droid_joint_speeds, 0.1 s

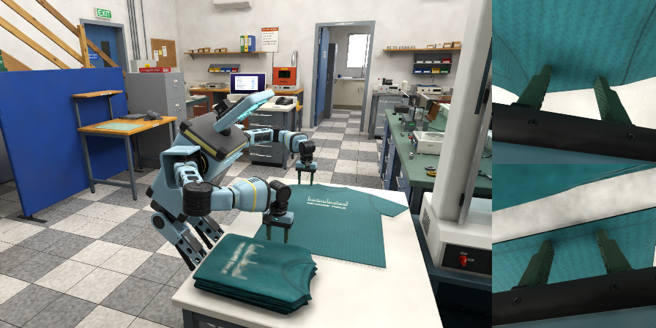R joints 128 58 -100 110 -90 83 -39, 494 -298 21, 0 0 -100, -100 0 0, 56. L joints 119 62 -89 110 87 -88 -42, 489 326 22, 1 0 -100, -100 -1 -1, 56. Torso joints 319. Base. Camera 756 -1327 696, -34 89 -32, 94 35 -1

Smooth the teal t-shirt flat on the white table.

[-0.03, 0.00, -0.01, 0.00, -0.02, -0.02, 0.00, 0.49, -0.04, 0.00, -0.01, -0.01, -0.03, 0.03, 0.00, 0.49, 0.000, 0.000, 0.000, 0.00]
